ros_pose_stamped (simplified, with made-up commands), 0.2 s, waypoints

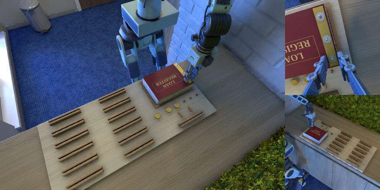R 461 -17 104, 1 0 -100, 1 100 0, 27. Base. Camera 716 -445 687, -41 26 -87, 49 87 3
pose: {position: {x: 0.4607, y: -0.0173, z: 0.1039}, orientation: {x: 0.003, y: 1.000, z: 0.001, w: 0.003}}
gripper: {position: 0.0269}
base: {forward: 0.0000, left: 0.0000, turn_left: 0.000}

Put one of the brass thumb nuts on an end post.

pose: {position: {x: 0.4694, y: -0.0222, z: 0.1239}, orientation: {x: 0.003, y: 1.000, z: 0.000, w: 0.004}}
gripper: {position: 0.0357}
base: {forward: -0.0006, left: -0.0002, turn_left: 0.000}
